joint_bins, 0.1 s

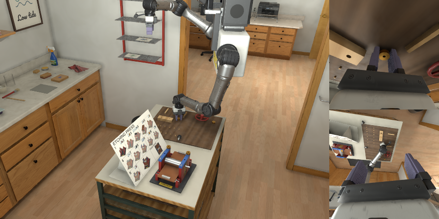R joints 122 21 -99 79 -62 98 -123, 544 -87 699, 0 0 -100, 0 -100 0, 94. L joints 7 -1 -49 79 5 -85 -29, 324 -36 26, 0 -1 -100, -97 -22 0, 25. Torso joints 748. Base. Camera 345 1841 1195, 4 -86 -50, -100 -5 1

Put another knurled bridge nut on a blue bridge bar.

128 128 128 128 128 128 128 255 127 130 129 136 128 122 129 1 128 128 128 128
